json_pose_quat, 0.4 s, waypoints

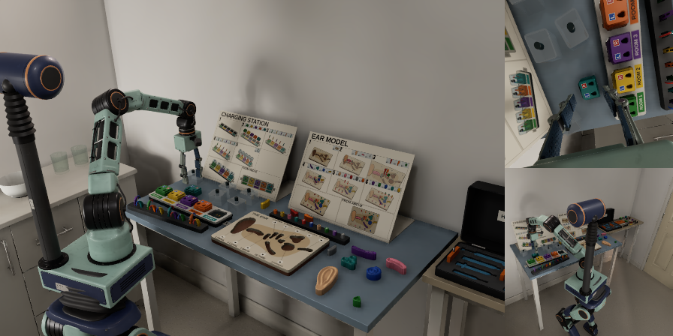R 590 58 82, 0 0 -100, -97 24 0, 62. Base. Camera -1003 -1048 935, 81 42 -40, 44 -90 -5
{"arm": {"position": [0.590, 0.058, 0.082], "rotation": [0.001, -0.617, 0.787, -0.001], "gripper": 0.062}, "base": [0.000, 0.000, 0.000]}

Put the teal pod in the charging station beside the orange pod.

{"arm": {"position": [0.590, 0.059, 0.033]}}
